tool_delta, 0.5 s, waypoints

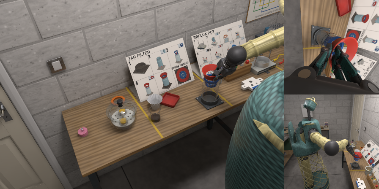R 333 816 1065, -17 85 50, -27 -53 81, 12. Base. Camera 1043, -7 65 76, 99 10 0

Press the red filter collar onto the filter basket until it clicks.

R502493508502502501488 B500500500
